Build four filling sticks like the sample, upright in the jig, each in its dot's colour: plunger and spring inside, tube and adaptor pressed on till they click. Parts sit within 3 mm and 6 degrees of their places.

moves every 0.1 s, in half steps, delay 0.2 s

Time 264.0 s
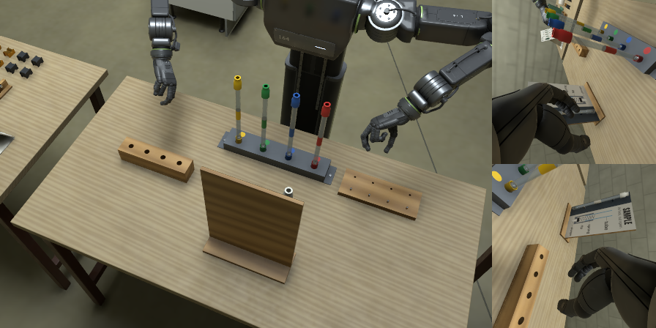C555 R437764500456584469559501420035t512515605i519563605m505563605r491534555l482533550e439716605 L590747438489585448598500480035t512485605i520437605m505437605r492466555l482467550e674702500

L541558475499468501500
L525534485499480501500
hold
hold
hold
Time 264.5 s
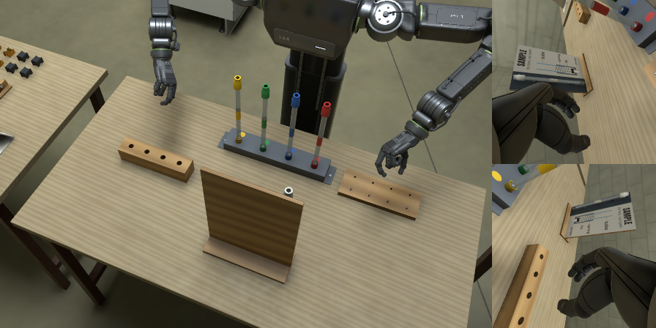C555 R437764500456584469559501420035t512515605i519563605m505563605r491534555l482533550e439716605 L602763430505584446600500509035t512485605i520437605m505437605r492466555l482467550e674701501

L500500503
hold
hold
hold
hold
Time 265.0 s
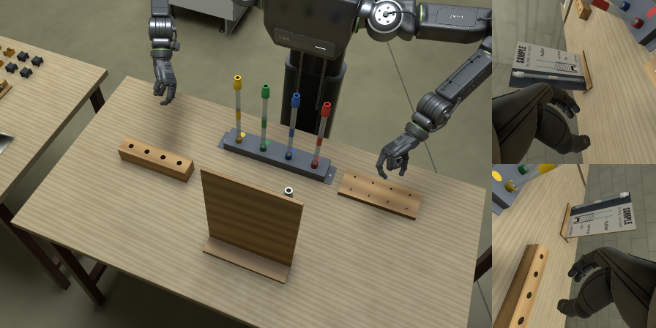C555 R437764500456584469559501420035t512515605i519563605m505563605r491534555l482533550e439716605 L603765429506584446599500512035t512485605i520437605m505437605r492466555l482467550e674701501

hold
hold
hold
hold
hold
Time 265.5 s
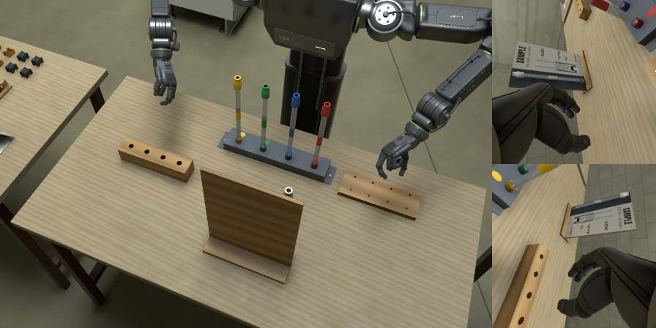C555 R437764500456584469559501420035t512515605i519563605m505563605r491534555l482533550e439716605 L603765429506584446599500512035t512485605i520437605m505437605r492466555l482467550e674701501

done
